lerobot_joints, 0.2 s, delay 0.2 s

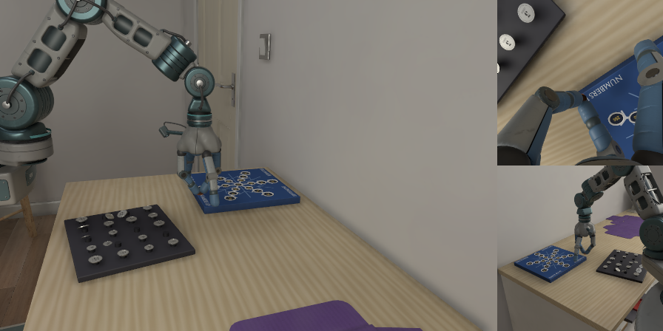R joints 40 -25 29 103 0 49 -20, 566 -209 67, -1 0 -100, 100 9 -1, 0, tips 0 -9 158, 97 0 156, 0 10 158, -97 0 156. Torso joints 547. Base. Camera 321 -1077 403, 38 88 -29, 92 -39 3
{"j1.pos": 40.1, "j2.pos": -25.4, "j3.pos": 28.5, "j4.pos": 103.3, "j5.pos": 0.5, "j6.pos": 48.6, "j7.pos": -20.1, "grip.pos": 0, "thumb_x.pos": 0.0, "thumb_y.pos": -8.8, "thumb_z.pos": 157.7, "index_x.pos": 97.1, "index_y.pos": 0.0, "index_z.pos": 156.0, "middle_x.pos": 0.0, "middle_y.pos": 9.5, "middle_z.pos": 157.8, "ring_x.pos": -97.3, "ring_y.pos": 0.0, "ring_z.pos": 155.6, "t1.pos": 547.2, "forward.pos": 0.0, "left.pos": 0.0, "turn_left.pos": 0.0}

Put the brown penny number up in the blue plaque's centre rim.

{"j1.pos": 30.8, "j2.pos": -22.3, "j3.pos": 38.6, "j4.pos": 86.2, "j5.pos": 0.4, "j6.pos": 55.3, "j7.pos": -13.9, "grip.pos": 0, "thumb_x.pos": 0.0, "thumb_y.pos": -0.6, "thumb_z.pos": 153.3, "index_x.pos": 97.0, "index_y.pos": 0.0, "index_z.pos": 156.1, "middle_x.pos": 0.0, "middle_y.pos": -3.4, "middle_z.pos": 150.3, "ring_x.pos": -97.8, "ring_y.pos": 0.0, "ring_z.pos": 155.6, "t1.pos": 547.2, "forward.pos": 0.1, "left.pos": 0.0, "turn_left.pos": 0.0}
